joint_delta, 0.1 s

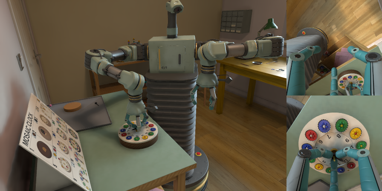R joints 97 28 -107 97 -113 89 -101, 510 -123 846, 1 0 -100, 79 -61 1, 10, tips 0 -13 130, 12 6 130, -12 6 129. L joints 103 45 -94 122 -114 108 68, 408 189 948, 0 0 -100, 90 44 0, 80, tips 0 48 147, 42 -24 147, -41 -24 146. Torso joints 295. Base. Camera 1308 113 1368, -89 -22 -39, -21 97 -6

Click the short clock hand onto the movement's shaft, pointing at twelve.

R481495493487495488498490t500517489i478488480m523487481 L500498498493501500495501t500500500i500500500m500501500 B500500500
